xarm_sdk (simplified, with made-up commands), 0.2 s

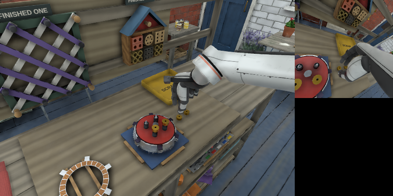R 577 -73 131, 1 1 -100, 81 -58 0, 29, tips 21 41 177, 34 92 178, 9 92 178, -14 57 94, -30 56 84. Base. Camera 238 390 614, 59 -51 -63, -63 -77 3
arm.set_servo_cartesian([576.5, -73.1, 130.6, -179.9, -0.6, 54.5])
arm.set_gripper_position(183)
arm.move_thumb(21.0, 41.3, 176.5)
arm.move_index(34.2, 91.8, 178.1)
arm.move_middle(8.8, 92.1, 177.7)
arm.move_ring(-13.7, 57.2, 93.7)
arm.move_little(-30.2, 56.0, 84.1)
base.move(0.0, 0.0, 0.0)

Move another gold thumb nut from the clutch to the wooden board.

arm.set_servo_cartesian([570.5, -51.0, 150.3, -179.9, 0.1, 39.9])
arm.set_gripper_position(185)
arm.move_thumb(20.9, 41.4, 176.5)
arm.move_index(34.2, 91.7, 178.1)
arm.move_ring(-13.8, 56.9, 93.2)
arm.move_little(-29.9, 56.0, 84.1)
base.move(-0.2, 0.0, 0.0)
